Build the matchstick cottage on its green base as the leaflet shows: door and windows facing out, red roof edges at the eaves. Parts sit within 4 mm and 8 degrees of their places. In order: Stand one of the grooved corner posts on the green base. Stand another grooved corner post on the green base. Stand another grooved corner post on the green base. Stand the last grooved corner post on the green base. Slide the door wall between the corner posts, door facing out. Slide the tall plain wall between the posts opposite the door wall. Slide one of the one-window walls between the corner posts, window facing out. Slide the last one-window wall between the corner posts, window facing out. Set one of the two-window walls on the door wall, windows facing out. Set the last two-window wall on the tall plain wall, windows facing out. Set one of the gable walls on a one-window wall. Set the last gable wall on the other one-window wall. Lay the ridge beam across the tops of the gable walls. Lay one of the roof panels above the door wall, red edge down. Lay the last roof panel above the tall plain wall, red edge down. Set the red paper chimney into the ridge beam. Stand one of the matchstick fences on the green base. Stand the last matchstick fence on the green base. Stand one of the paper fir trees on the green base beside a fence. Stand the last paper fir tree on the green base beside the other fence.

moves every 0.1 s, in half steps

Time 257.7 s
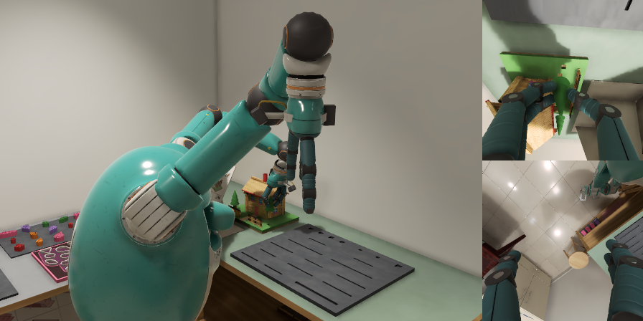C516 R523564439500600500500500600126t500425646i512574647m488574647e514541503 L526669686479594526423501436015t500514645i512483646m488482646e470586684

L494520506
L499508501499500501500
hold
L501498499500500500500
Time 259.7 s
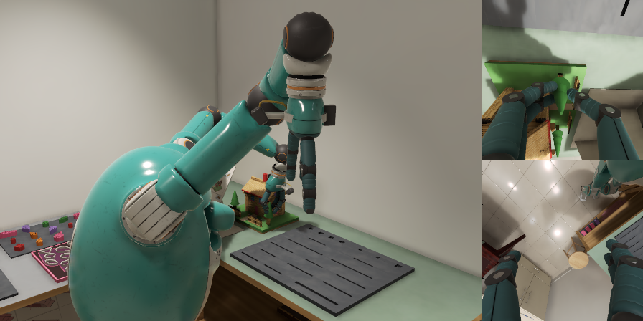C516 R523564439500600500500500600126t500425646i512574647m488574647e514541503 L526675686481597513425494435014t500514645i512484645m488482646e469587685

L499494499
Lt500498500
L500498500i500501499
hold
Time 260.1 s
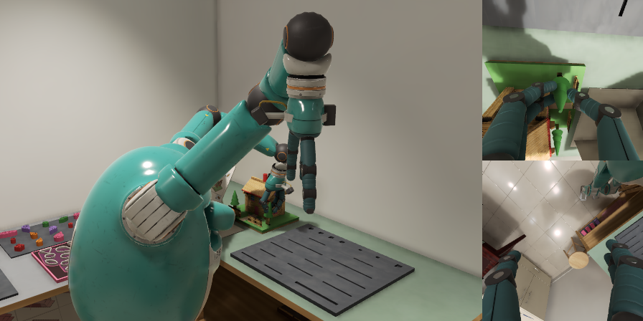C516 R523564439500600500500500600126t500425646i512574647m488574647e514541503 L526675686481597513425493435014t500515645i512483646m488483646e469587685

hold
L500496500497502497500
L500494500496504493500
L499494501495504491500
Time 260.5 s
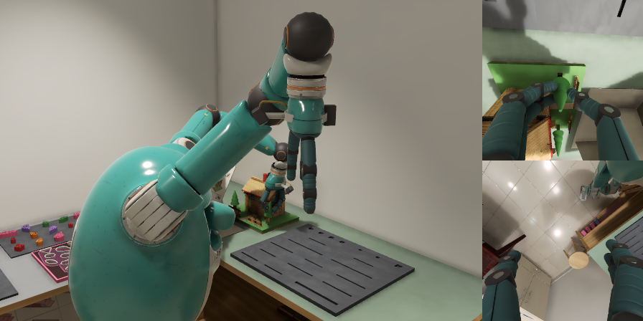C516 R524564439500600500500500600126t500425646i512574647m488574647e514541503 L526674686482598512424494435014t500514646i512484645m488483646e468585685

L497498500495504491500
L499498501495504491500
L499498501495504491500
hold
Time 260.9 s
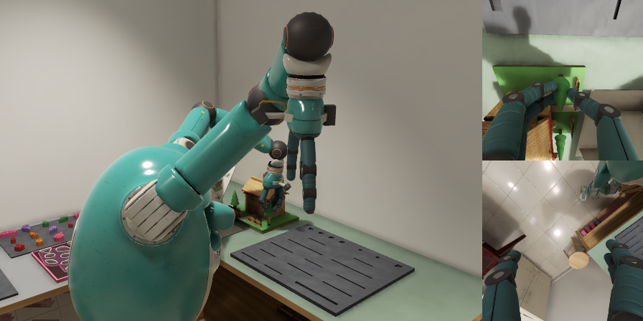C516 R524564439500600500500500600126t500425646i512574647m488574647e514541503 L526673686490599508421497438014t500514646i512484645m488483646e465582684

L500500500500502497500
hold
hold
L500500500500498500500
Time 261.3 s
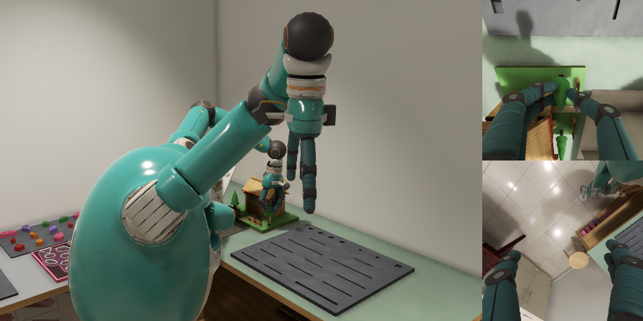C516 R524564439500600500500500600126t500425646i512574647m488574647e514541503 L526673686491599508421498439014t500514646i512484645m488483646e464582684

L500502500499494499500
L501504499496492498500
L501506499
L500506500
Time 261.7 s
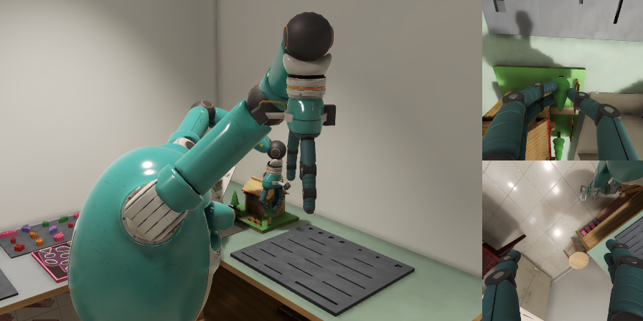C516 R523564439500600500500500600126t500425646i512574647m488574647e514541503 L526674686492599506423497436014t500514646i512484645m488483646e464582684

L499504501500498500500
L499504501
hold
L500504500
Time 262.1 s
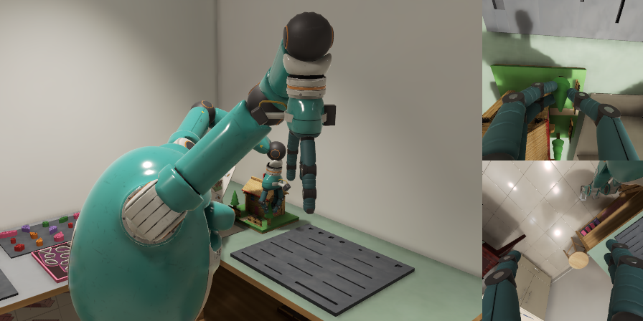C516 R523564439500600500500500600126t500425646i512574647m488574647e514541503 L526675686491599506424497435014t500514646i512484645m488483646e464582684

L500508500
L500512500
L500512500
L500510500
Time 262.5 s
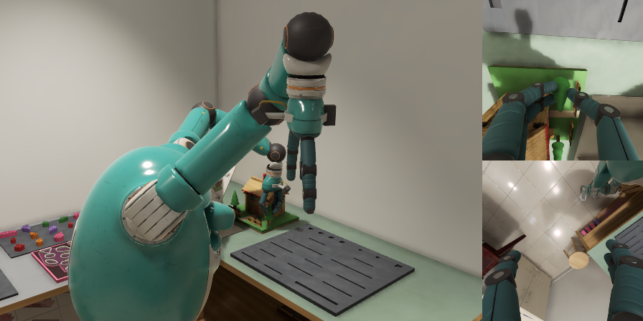C516 R524564439500600500500500600126t500425646i512574647m488574647e514541503 L526677686491599506424497435014t500514646i512484645m488483646e465583685

L500506500t500497499
hold
Lt500496498i500502500m500503499
hold
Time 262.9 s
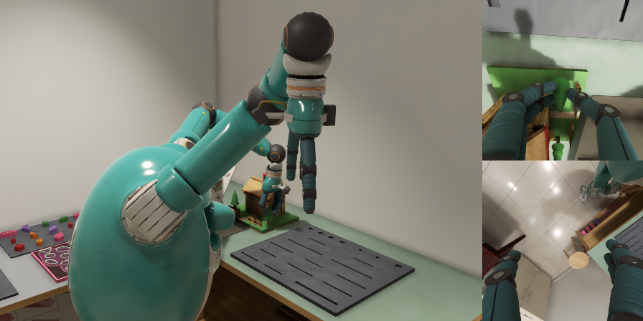C516 R523564439500600500500500600126t500425646i512574647m488574647e514541503 L526677686492599506424497435014t500514645i512484645m488483646e465584685

L500500500m500504500
Lt500496499m500504499
Li500503499
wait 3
Lt500497499i500502499m500503499
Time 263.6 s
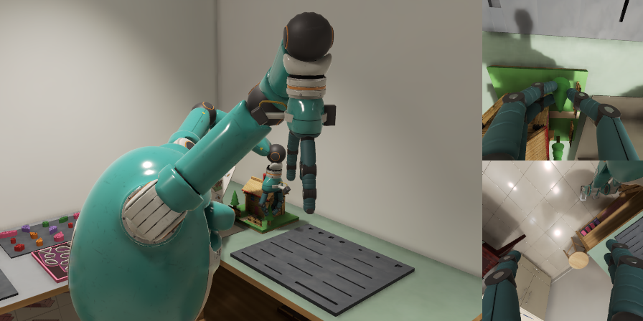C516 R523564439500600500500500600126t500425646i512574647m488574647e514541503 L526677686492599506424497435014t500514645i512484645m488483646e465583685

Lt500499500i500501500m500501500
Lt500501500i500499500m500499500
Lt500502500i500497500m500497500
Lt500504500i500496500m500496500
Lt500505500i500495500m500495500
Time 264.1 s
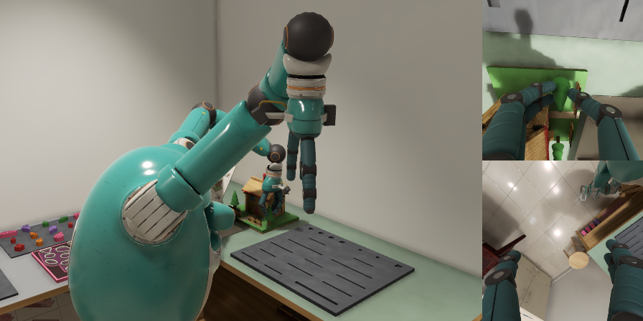C516 R524564439500600500500500600126t500425646i512574647m488574647e514541503 L526677686491599506424497435019t500517646i512481646m488479646e465583685

Lt500514500i500487501m500488500
Lt500521500i500480501m500481500
Lt500525500i500475501m500476500
Li500483500m500484500
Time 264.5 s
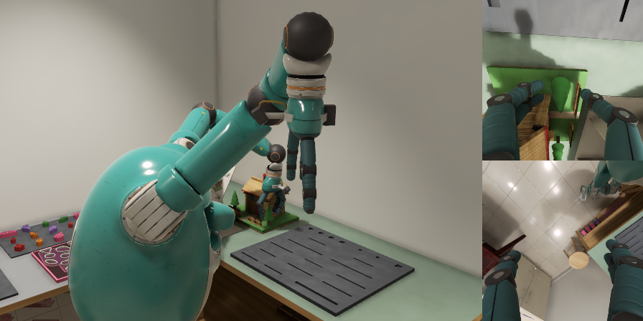C516 R523564439500600500500500600126t500425646i512574647m488574647e514541503 L526677686491599506424497435063t500540646i512460647m488459647e465584685

Lm500492500
hold
Lt500502500
hold
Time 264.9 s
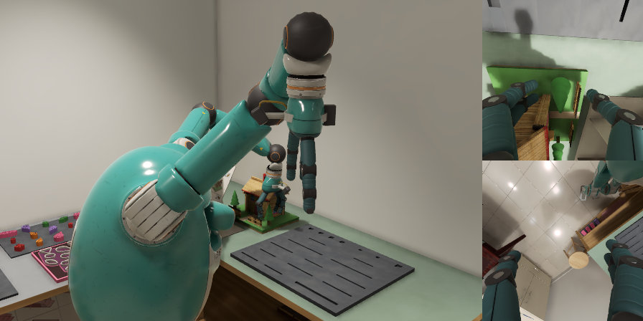C516 R523564439500600500500500600126t500425646i512574647m488574647e514541503 L526677686491599506424497435074t500546646i512454647m488455647e465584685

L501498499
L503486497
L504470496
L506448494
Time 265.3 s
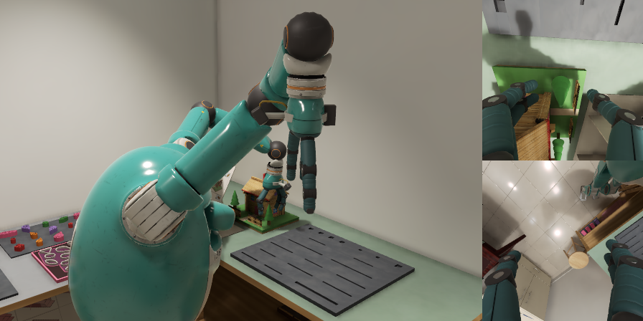C516 R524564439500600500500500600126t500425646i512574647m488574647e514541503 L526673685492599506424497435075t500547646i512454647m488455647e464582684

L507432487
L502418470
L493414449
L482424429
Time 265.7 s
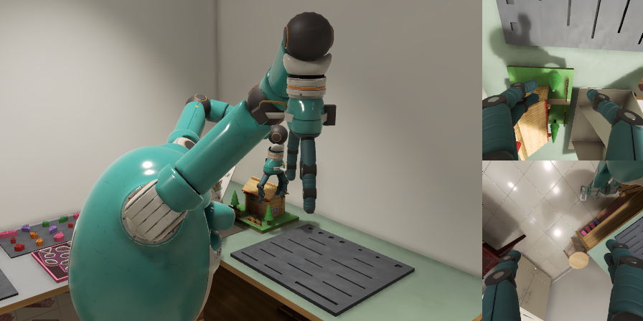C516 R524564439500600500500500600126t500425646i512574647m488574647e514541503 L526656677492599506424498435075t500547646i512454647m488455647e460577683

L472436413
L468444406
L468450406
L471458417
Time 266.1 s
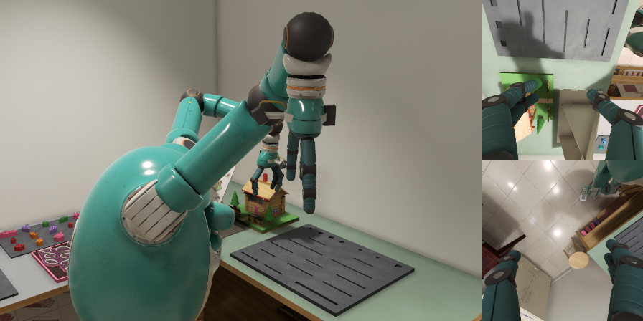C516 R523564439500600500500500600126t500425646i512574647m488574647e514541503 L519644658492599506424498435075t500547646i512454647m488455647e456572682

L476464431
L484472449
L488482464
L493492481
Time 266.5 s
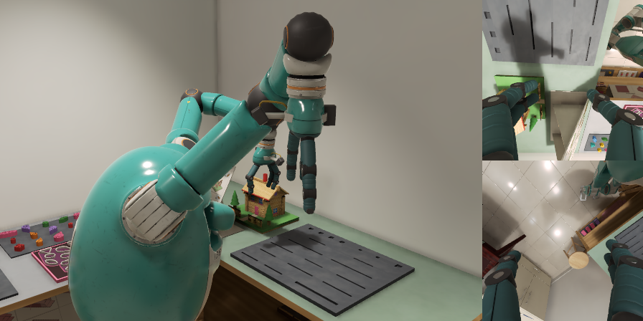C516 R524564439500600500500500600126t500425646i512574647m488574647e514541503 L516639648492599506424498435075t500547646i512454647m488455647e457571682

hold
hold
hold
hold
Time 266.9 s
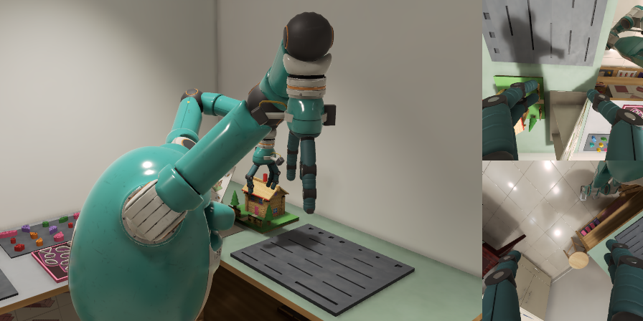C516 R524564439500600500500500600126t500425646i512574647m488574647e514541503 L516639647491599506424497435075t500547646i512454647m488455647e457571682

hold
hold
hold
hold
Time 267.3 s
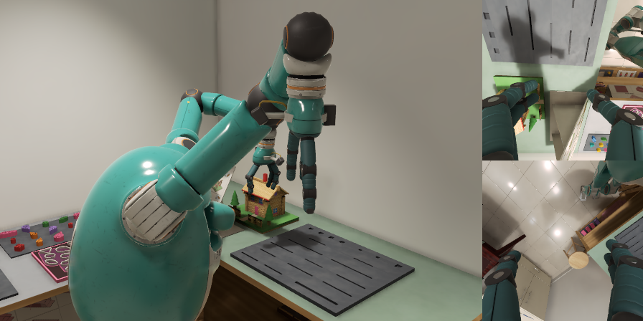C516 R523564439500600500500500600126t500425646i512574647m488574647e514541503 L516639647491599506424497435075t500547646i512454647m488455647e457571682

done
